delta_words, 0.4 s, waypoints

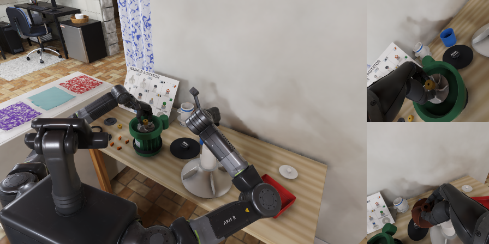R 89 562 791, -32 62 72, 91 0 40, 11, tips 14 28 125, 15 64 125, 7 45 63, -10 43 56, -22 42 51. L -187 731 965, 0 100 0, -73 0 -69, 17, tips 17 -25 124, 15 -69 125, 7 -45 63, -10 -43 56, -22 -42 51. Base. Camera 928, 1 61 80, 100 -2 0

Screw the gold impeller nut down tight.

R up 1 tipaway 0 close 11t504522493i504477491m500500500r500500501l500500500 L right 2 up 1 ccw 50t498499500i500501500m500502510r500502508l501502507 B500500500
